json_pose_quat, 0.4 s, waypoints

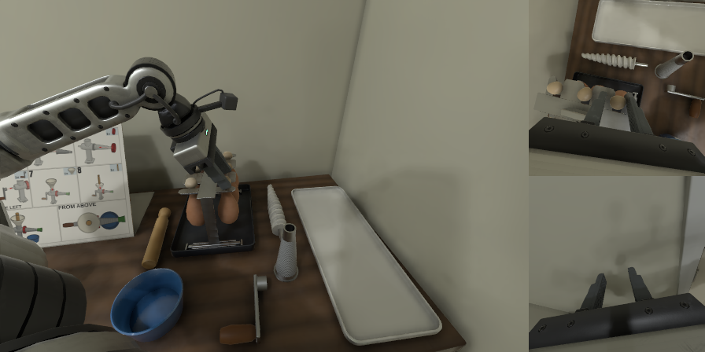R 198 -230 512, 78 -46 -43, -59 -77 -25, 40. L 369 343 176, 41 -16 -90, -73 -66 -21, 37. Base. Head 36 32. Camera 112 53 412, 69 50 -53, 59 -81 0
{"right": {"position": [0.198, -0.230, 0.512], "rotation": [0.070, 0.776, -0.335, 0.530], "gripper": 0.040}, "left": {"position": [0.369, 0.343, 0.176], "rotation": [0.013, -0.881, 0.415, -0.226], "gripper": 0.037}, "base": [0.000, 0.000, 0.000], "head": [0.629, 0.559]}

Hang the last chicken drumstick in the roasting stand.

{"left": {"position": [0.348, 0.349, 0.216], "rotation": [0.013, -0.882, 0.414, -0.225]}}
